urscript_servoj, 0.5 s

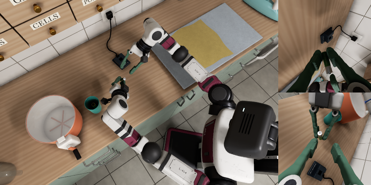R joints 61 57 75 -96 101 -65, 535 -256 178, 48 54 -69, 87 -21 45, 36. L joints 84 -6 36 -127 72 86, 564 -208 114, 21 -80 -56, 74 -25 63, 12. Torso joints 613. Camera 391 148 960, 8 -35 -93, -98 -20 -1
servoj([1.0718, 0.9892, 1.3003, -1.6794, 1.7581, -1.1287]) # right
rq_move(164) # right
servoj([1.4672, -0.1079, 0.6266, -2.2125, 1.2535, 1.5082]) # left
rq_move(224) # left
set_torso([0.613])

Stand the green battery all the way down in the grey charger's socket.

servoj([1.0819, 0.9818, 1.3367, -1.6735, 1.7730, -1.1309]) # right
servoj([1.4882, -0.1265, 0.5758, -2.1717, 1.1848, 1.6625]) # left
rq_move(238) # left
